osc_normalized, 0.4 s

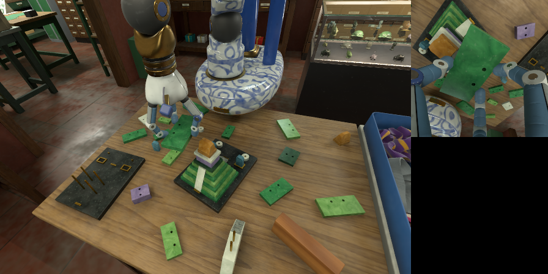R 474 4 1009, -1 0 -100, 2 -100 0, 57, tips 0 -49 147, 25 16 145, -26 16 146. Base. Camera 776 228 1318, -65 -31 -69, -37 93 -7

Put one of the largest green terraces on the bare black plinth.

[0.351, -0.561, -0.081, 0.002, -0.003, -0.006, 0.42, 0.000, 0.000, 0.000, 0.000, 0.000, 0.000, 0.000, 0.000, 0.000, 0.000, 0.000, 0.000]
